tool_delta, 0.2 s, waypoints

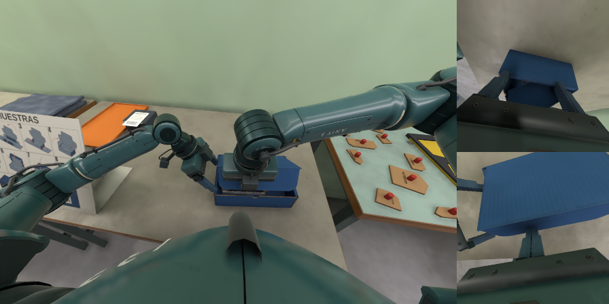R 45 353 225, 1 98 21, 100 0 -2, 0. L -46 408 293, 49 87 -1, 3 0 100, 94. Base. Head 4 46. Camera 496, 0 72 70, 100 0 0

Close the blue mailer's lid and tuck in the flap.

R493500478500500500505 L506500511500502500499 B500500500
